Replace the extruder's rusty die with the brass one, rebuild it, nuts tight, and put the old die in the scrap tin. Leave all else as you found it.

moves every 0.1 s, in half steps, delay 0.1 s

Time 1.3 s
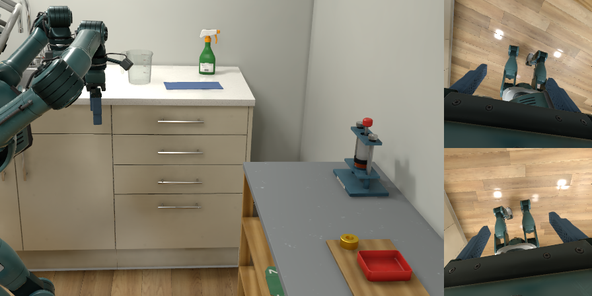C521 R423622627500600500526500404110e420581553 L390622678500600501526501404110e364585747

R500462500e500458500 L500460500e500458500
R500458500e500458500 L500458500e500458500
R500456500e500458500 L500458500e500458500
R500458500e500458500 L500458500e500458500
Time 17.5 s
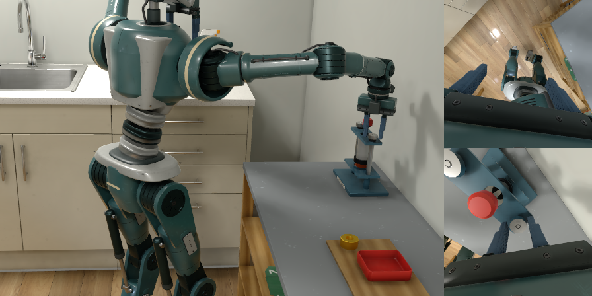C521 R626656694500600500590500456036e575586640 L473595754500600501572500431110e415556799

R500500500500498500464
R500500500500492500500
R500500500500480500500
R500500500500444500500
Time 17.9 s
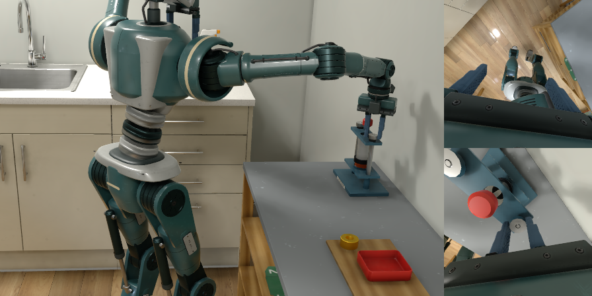C521 R626656694500600500592500460029e575586640 L473595754500600501572500431110e415556799

R500500500500404500500
R500500500500386500500
R500500500499382502500
R500500500499382502500
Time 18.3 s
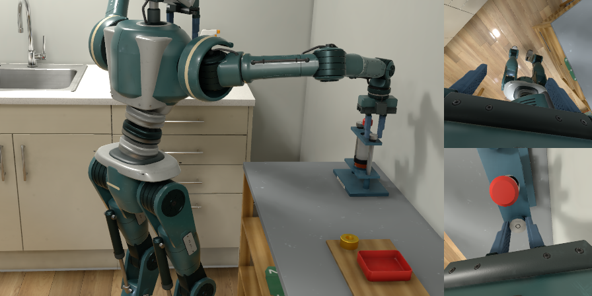C521 R626656694500600500596500529029e575588639 L473595754500600501572500431110e415556799

R500500500499382502500e499496502
R498500499499382502500
R498500499499382502500
R498500499499382502500
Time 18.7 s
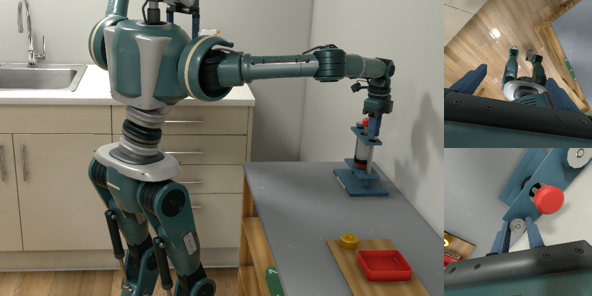C521 R626655694500600501538499592029e575588639 L473595754500600501572500431110e415556799

R498500499497380501500
R498500499497380501500
R498500499497382501500
R498500499499382502500e501498503
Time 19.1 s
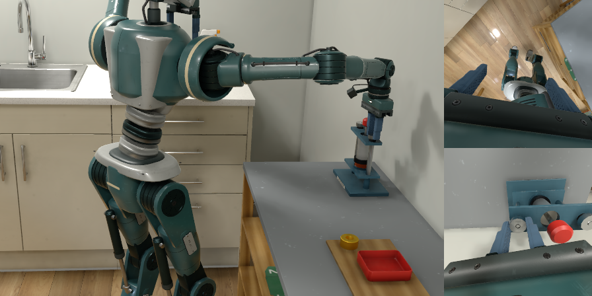C521 R626655694500600501452500588029e575590639 L473595754500600501572500431110e415556799

R498500499499382502500
R498500499497382501500
R498500499497382501500
R498500499499382502500
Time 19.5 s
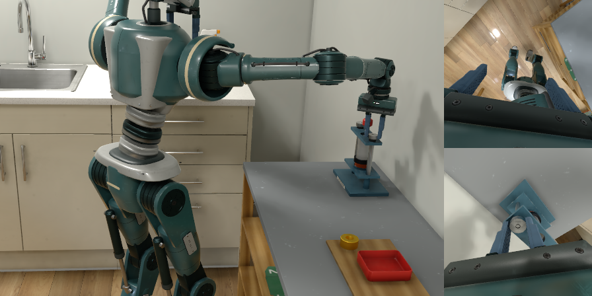C521 R626655694500600500402500519029e575590639 L473595754500600501572500431110e415556799

R498500499500382500500
R498500499500382500500e499498497
R498500499499382502500
R500500500499380502500
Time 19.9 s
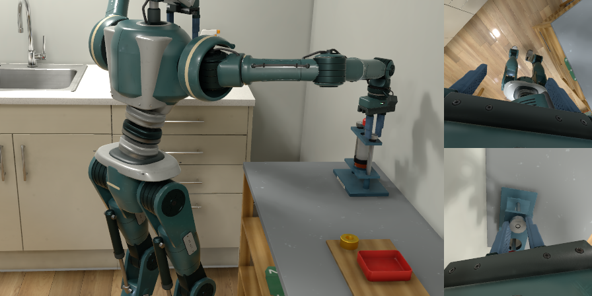C521 R626655694500600500423501436029e575590638 L473595754500600501572500431110e415556799

R500500500499380502500
R500500500499382502500
R500500500499382502500
R500500500497382501500e499498502
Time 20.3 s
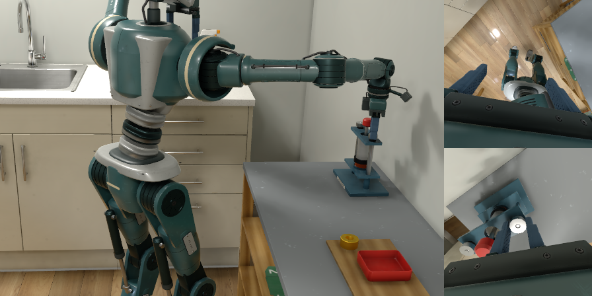C521 R626655694500600501502501400029e575592638 L473595754500600501572500431110e415556799

R500500500497390501500
R500500500497430501500
hold
hold
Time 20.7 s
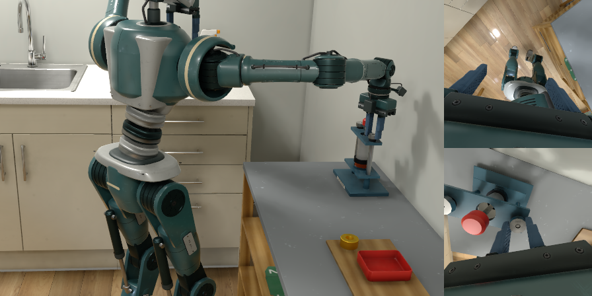C521 R626655694500600500561501421029e576592638 L473595754500600501572500431110e415556799

hold
R500500500498550499510
R500500500498600499507
R500500500499618497500e500496500
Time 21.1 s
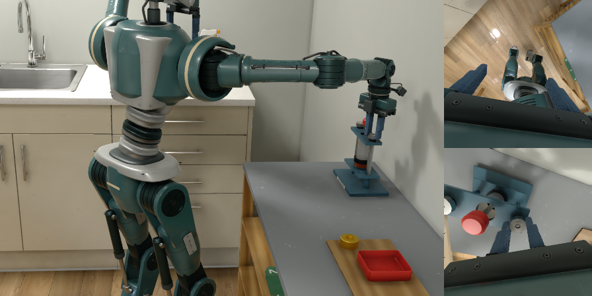C521 R626655694500600500539500408033e576592639 L473595754500600501572500431110e415556799

R500500500501618498500
R500500500501618498500
R501500498500620500500e499492502
R500500500500620500500
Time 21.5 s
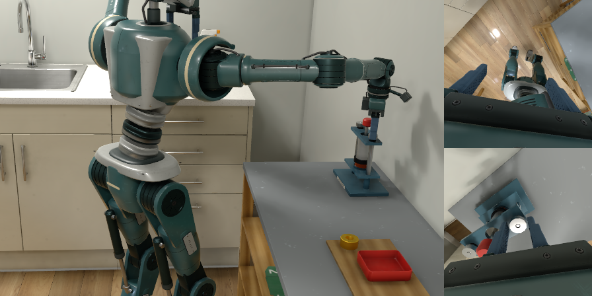C521 R626655694500600500454500411036e575591639 L473595754500600501572500431110e415556799

R500500500501620498500
R500500500501618498500
R500500500501618498500
R500500500500620500500e499494502
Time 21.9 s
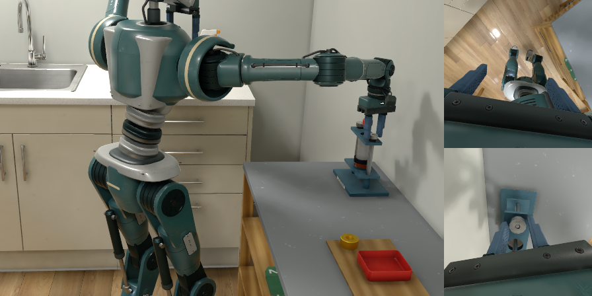C521 R626655694500600500402500481036e575590639 L473595754500600501572500431110e415556799

R500500500500620500500
R500498500501620498500
R500500500501620498500
R500500500500620500500e500492504
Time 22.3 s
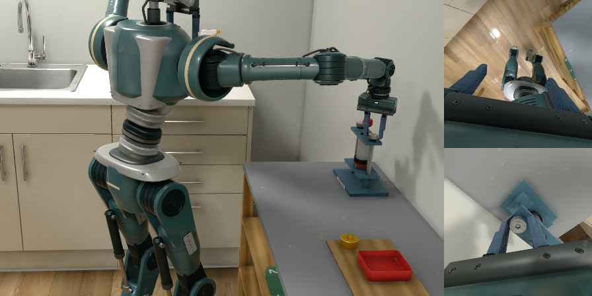C521 R626655694500600500424500565036e575590639 L473595754500600501572500431110e415556799

R500502500500618500500
R500500500501618498500
R500500500501620498500
R500500500500620500500
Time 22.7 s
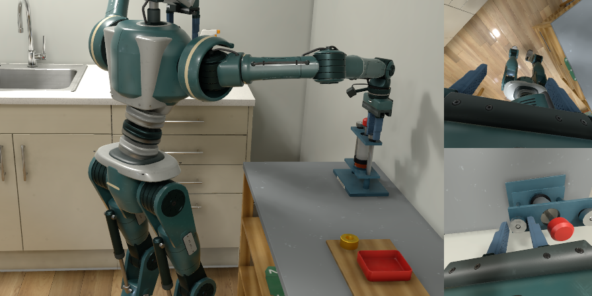C521 R626655694500600500503500600036e575589639 L473595754500600501572500431110e415556799

R500500500500618500500e500490504
R500500500500618500500
R499498502501620498500
R500500500501620498500
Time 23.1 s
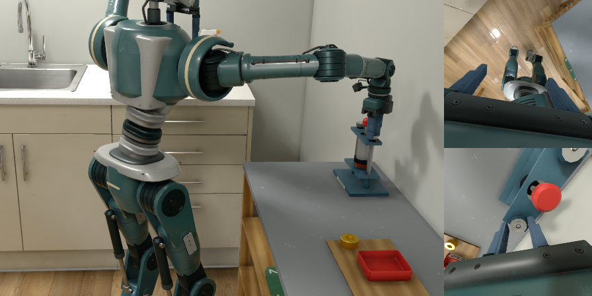C521 R626655694500600500580500560036e575587639 L473595754500600501572500431110e415556799

R500500500500620500500
R500500500500620500500
R500500500500610500500e498488503
R500500500500568500500
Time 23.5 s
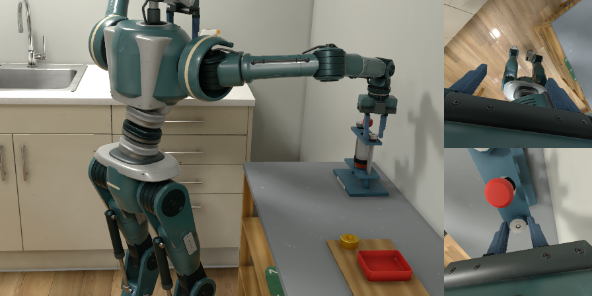C521 R626655694500600500597500476036e575586640 L473595754500600501572500431110e415556799

R500500500500526500500
hold
hold
hold
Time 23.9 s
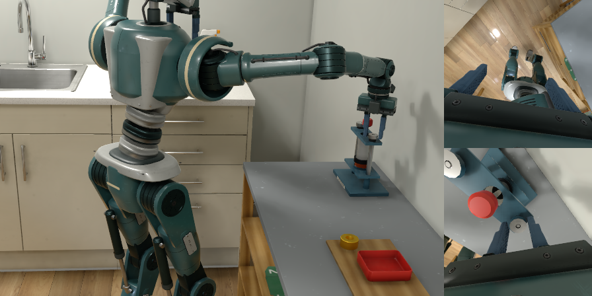C521 R626655694500600500590500456036e575586640 L473595754500600501572500431110e415556799

hold
R500500500500494500464
R500500500500480500500
R500500500500442500500
R500500500500404500500
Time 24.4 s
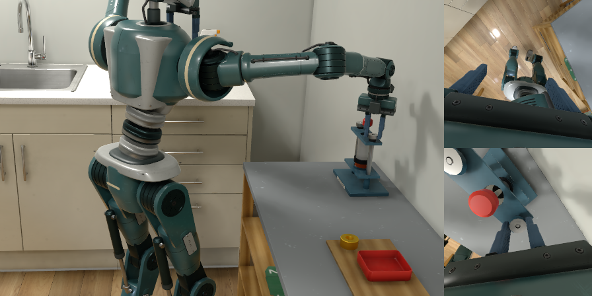C521 R626655694500600500595500468029e575586640 L473595754500600501572500431110e415556799

R500500500500386500500
R500498500499382502500
R500498500499382502500
R500500500499382502500
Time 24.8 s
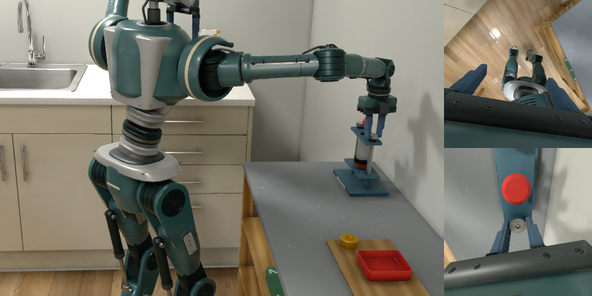C521 R626655694500600500587500549029e575588639 L473595754500600501572500431110e415556799

R498500499499382502500e500500500
R498500499499382502500
R498500499499380502500
R498500499497380501500
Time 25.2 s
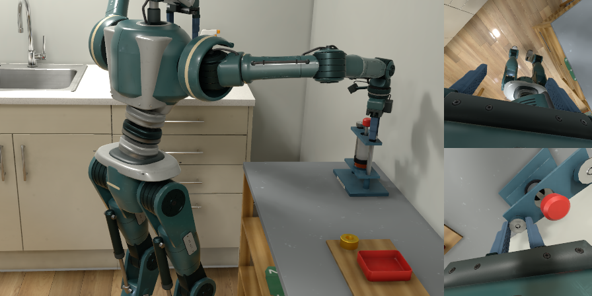C521 R626655694500600501517499599029e575589639 L473595754500600501572500431110e415556799

R498500499497382501500
R498500499497382501500e501500503
R498500499497382501500
R498500499497382501500
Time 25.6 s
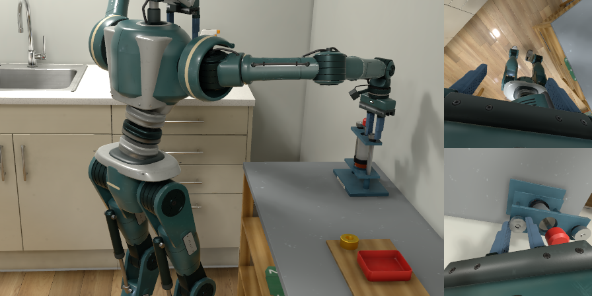C521 R626655694500600501434499575029e575589639 L473595754500600501572500431110e415556799

R498500499497382501500
R498500499497382501500
R498500499497382501500e498500499
R499500497500382500500
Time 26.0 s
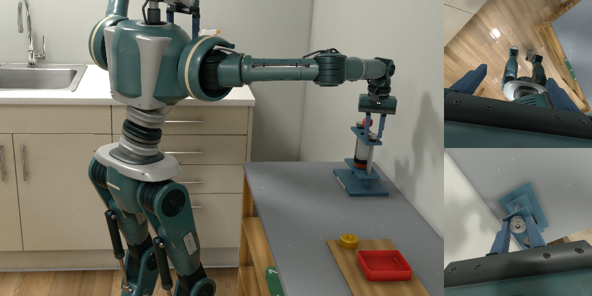C521 R626655694500600500400500497029e575590639 L473595754500600501572500431110e415556799

R499500497499382502500
R499500497499382502500
R500500500499380502500e499498502
R500500500499380502500
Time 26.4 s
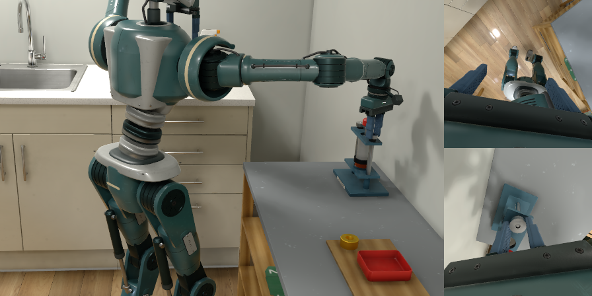C521 R626655694500600501439500420029e575591638 L473595754500600501572500431110e415556799

R500500500499382502500
R501500498497382501500
R500500500498382499500
R500500500498390499500e500498500
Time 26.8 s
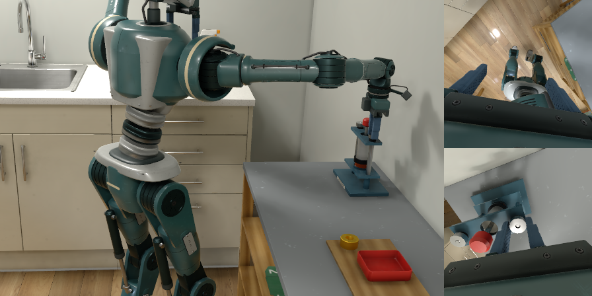C521 R626655694500600501524501403029e575592638 L473595754500600501572500431110e415556799

R500500500497430501500
hold
hold
hold
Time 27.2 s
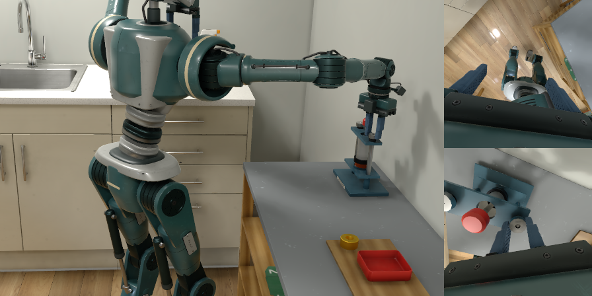C521 R626655694500600500561500421029e576591638 L473595754500600501572500431110e415556799

R500500500500550500510
R500500500500598500507
R501500498498618499500
R500500500498620499500e499494502
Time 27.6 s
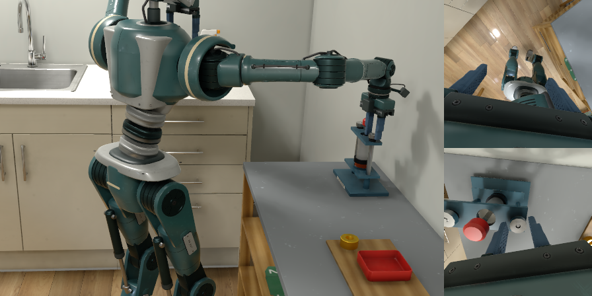C521 R626655694499600500519501402036e576592639 L473595754500600501572500431110e415556799

R500500500501620498500
R500498500501618498500
R500500500500618500500
R500500500500620500500e501492505
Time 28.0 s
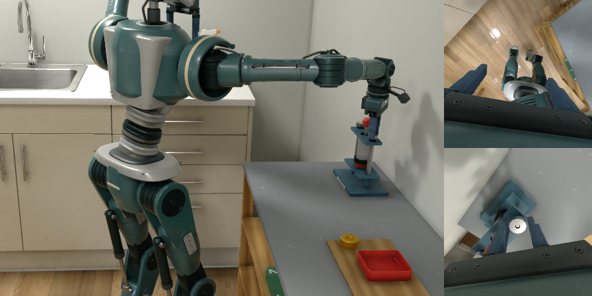C521 R626655694500600500435500424036e575591639 L473595754500600501572500431110e415556799

R500500500501620498500
R500500500501620498500
R500500500500620500500
R500500500500618500500
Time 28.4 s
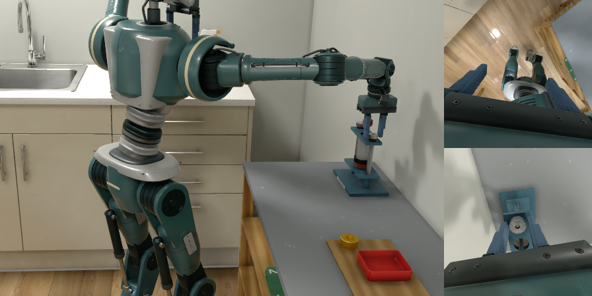C521 R626655694500600500400500504036e575590639 L473595754500600501572500431110e415556799

R500500500501618498500e500494500
R500500500501620498500
R500498500500620500500
R500500500500618500500
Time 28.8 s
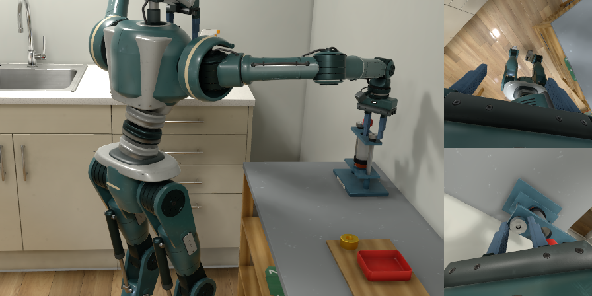C521 R626655694500600500440500580036e575589639 L473595754500600501572500431110e415556799

R500500500500618500500e499492502
R500500500500620500500
R500500500501620498500
R500502500500620500500
